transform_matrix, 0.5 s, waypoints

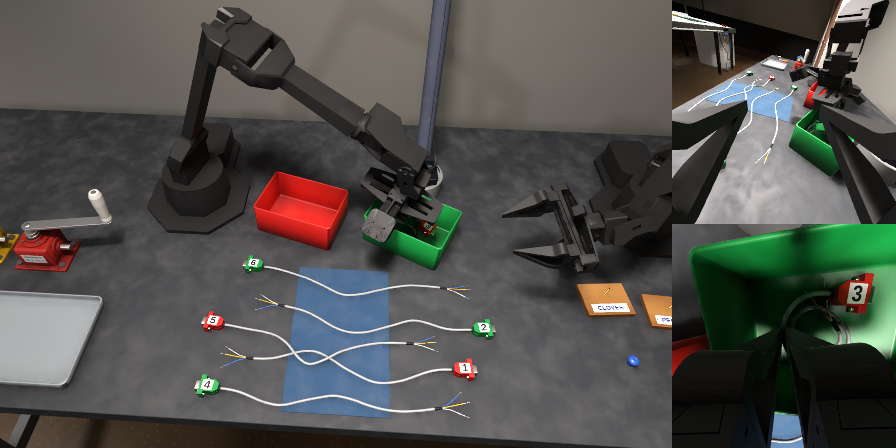R 132 -56 845, -26 -4 -97, 45 88 -15, 2. L 253 125 958, 12 -98 -14, -98 -14 16, 66. Camera 770 -136 1561, -65 -4 -76, -6 100 1
right matrix: -0.854 0.452 -0.257 0.132 0.476 0.879 -0.037 -0.056 0.209 -0.154 -0.966 0.845; gripper: 0.002
left matrix: 0.174 -0.978 0.119 0.253 -0.115 -0.140 -0.983 0.125 0.978 0.157 -0.137 0.958; gripper: 0.066

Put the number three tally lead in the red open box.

right matrix: -0.707 0.621 -0.338 0.132 0.610 0.778 0.154 -0.048 0.359 -0.097 -0.928 0.982; gripper: 0.000
left matrix: 0.174 -0.977 0.119 0.253 -0.114 -0.141 -0.983 0.125 0.978 0.158 -0.136 0.958
